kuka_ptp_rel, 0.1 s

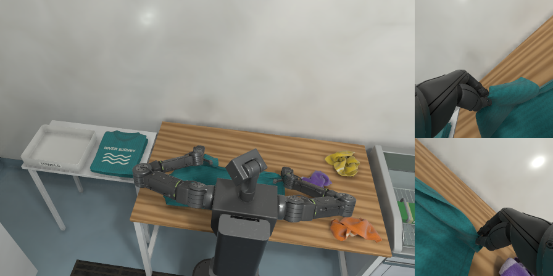R joints 54 66 -84 123 6 -57 84, 504 -251 58, 29 1 -96, 96 0 29, 0, tips 13 31 105, 19 43 106, 4 43 107, -11 39 102, -23 40 92. L joints 58 71 -73 131 22 -62 74, 503 232 149, 29 1 -96, -96 -1 -29, 0, tips 13 -33 105, 19 -43 106, 5 -40 106, -11 -38 102, -24 -40 92. Torso joints 714. Base. Camera -791 68 1651, 69 7 -72, 14 -99 3

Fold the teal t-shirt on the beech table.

R: PTP_REL {A1 0.20, A2 -0.25, A3 0.09, A4 -0.52, A5 0.34, A6 0.23, A7 -0.27}
L: PTP_REL {A1 0.10, A2 -0.39, A3 0.06, A4 -0.57, A5 0.16, A6 0.11, A7 -0.26}
L: GRIP(0.1)
SET_base({forward -2.3, left 0.0, turn_left 0.00})
